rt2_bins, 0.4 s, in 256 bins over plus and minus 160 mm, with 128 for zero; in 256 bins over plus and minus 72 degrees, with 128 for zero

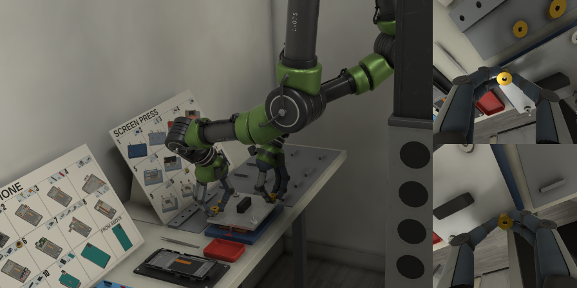R 278 -6 865, -1 -1 -100, -32 -95 1, 15, tips 0 -18 145, 12 14 146, -12 14 146. L 391 118 865, 1 0 -100, -57 -82 0, 15, tips 0 18 145, 12 -14 145, -12 -15 145. Base. Camera -353 1346 1599, 47 -80 -36, -87 -48 -8

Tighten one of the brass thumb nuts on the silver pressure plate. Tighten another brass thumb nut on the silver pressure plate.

0 127 128 128 129 128 121 217 128 109 136 128 141 133 128 141 133 128 128 128 128 128 120 217 128 148 136 128 114 133 128 114 133 128 128 128
